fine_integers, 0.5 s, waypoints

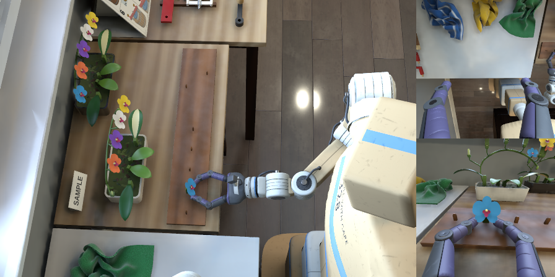R 455 -194 25, 98 -2 -21, -2 -100 0, 27, tips 0 -22 146, 0 22 147. L 453 280 388, 0 0 -100, 0 -100 0, 126, tips 0 75 146, 0 -74 147. Base. Camera 322 420 1664, 6 -43 -90, -100 -3 -5
45503,-19417,2450,24304,-322,19678,2658,0,-2168,14628,0,2150,14676,45271,28035,38828,-31414,11,-70,12610,0,7454,14602,0,-7408,14654,0,0,0

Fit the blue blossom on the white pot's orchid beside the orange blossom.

47030,-19470,2332,24352,-306,19630,2035,0,-1568,14628,0,1650,14676,45252,28041,38822,-31419,10,-62,12610,0,7454,14602,0,-7408,14654,6,-20,1
